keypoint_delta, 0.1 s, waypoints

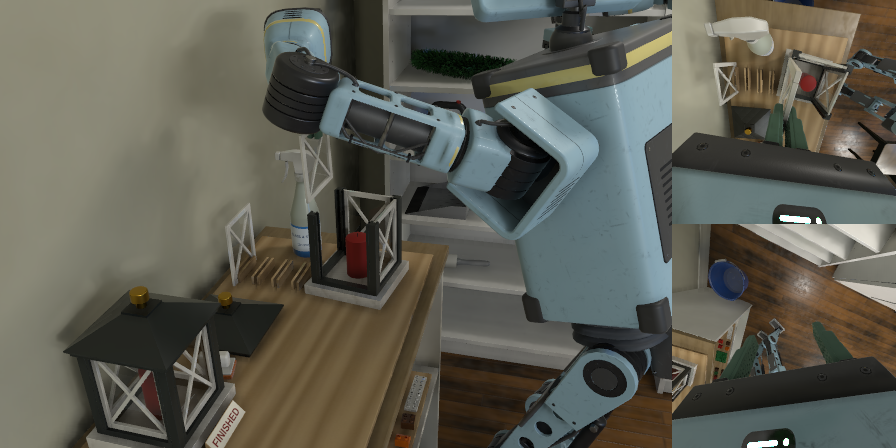R 564 445 1676, 0 100 1, 95 0 31, 77. L -63 427 1266, 3 100 8, 91 0 -42, 5. Base. Camera 783, -2 45 89, 100 5 0

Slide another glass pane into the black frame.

R500499501499500499499501499 L510501499496499502505499498 B500500500
